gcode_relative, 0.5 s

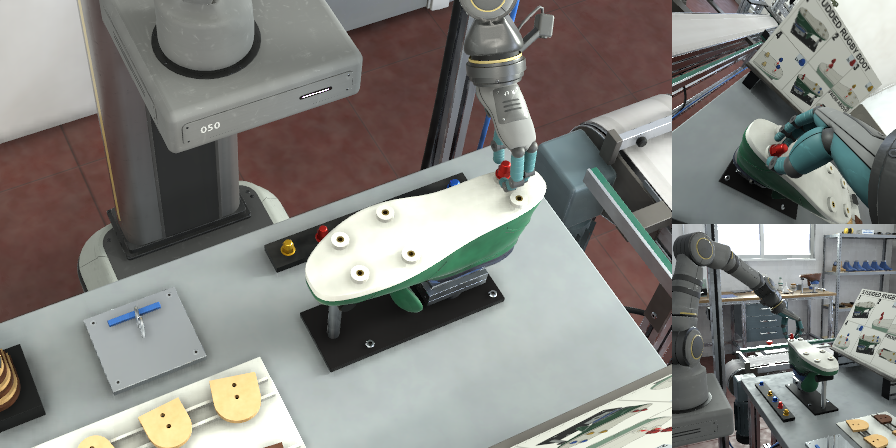R 477 212 204, -1 -1 -100, 99 -15 -1, 22, tips 12 22 104, 20 57 105, 5 57 105. Base. Camera 1105 -370 1223, -51 29 -81, 44 90 5

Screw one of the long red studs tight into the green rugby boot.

G91 G1 X-0.5 Y-0.4 Z-0.6 A0.1 B0.1 C41.3 S21.6
